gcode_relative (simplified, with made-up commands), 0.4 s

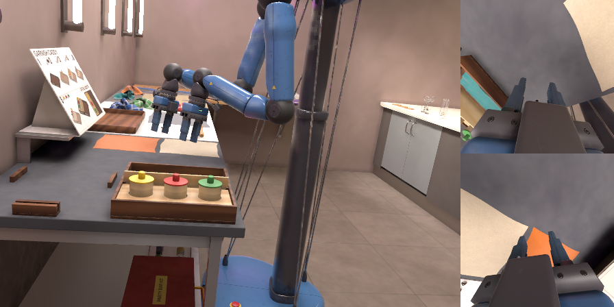R 456 50 947, 13 18 -97, 57 79 22, 46. L 328 144 947, 13 18 -98, -58 -78 -22, 46. Base. Camera 115 1556 1286, 4 -97 -26, -99 -7 10

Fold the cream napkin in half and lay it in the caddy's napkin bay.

T1 G91 G1 X-22.8 Y-66.8 Z-3.6 A-2.5 B1.9 C-15.9 S46.0
T2 G91 G1 X7.3 Y-36.1 Z-3.9 A-2.5 B2.0 C-15.4 S46.0
